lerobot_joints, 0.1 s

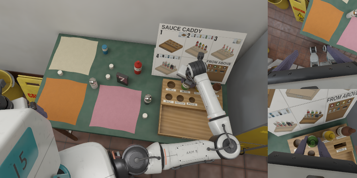R joints 100 108 -94 102 -103 86 -132, 312 -642 911, 15 -20 -97, -80 -60 0, 41. L joints 113 36 -87 115 -66 96 -98, 355 113 1032, 0 0 -100, 0 -100 0, 128. Torso joints 322. Base. Camera 13 -212 1838, 36 -15 -92, -36 -93 1
{"right_j1.pos": 99.6, "right_j2.pos": 107.6, "right_j3.pos": -94.1, "right_j4.pos": 102.4, "right_j5.pos": -102.7, "right_j6.pos": 85.6, "right_j7.pos": -132.0, "right_grip.pos": 32, "left_j1.pos": 112.6, "left_j2.pos": 35.5, "left_j3.pos": -87.0, "left_j4.pos": 115.2, "left_j5.pos": -66.3, "left_j6.pos": 96.4, "left_j7.pos": -98.4, "left_grip.pos": 100, "t1.pos": 321.9, "forward.pos": 0.0, "left.pos": 0.0, "turn_left.pos": 0.0}

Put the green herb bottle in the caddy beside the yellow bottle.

{"right_j1.pos": 99.2, "right_j2.pos": 107.6, "right_j3.pos": -94.7, "right_j4.pos": 102.6, "right_j5.pos": -102.9, "right_j6.pos": 84.7, "right_j7.pos": -131.6, "right_grip.pos": 30, "left_j1.pos": 112.6, "left_j2.pos": 35.6, "left_j3.pos": -87.0, "left_j4.pos": 115.2, "left_j5.pos": -66.4, "left_j6.pos": 96.4, "left_j7.pos": -98.4, "left_grip.pos": 100, "t1.pos": 321.9, "forward.pos": -0.2, "left.pos": 0.0, "turn_left.pos": 0.0}
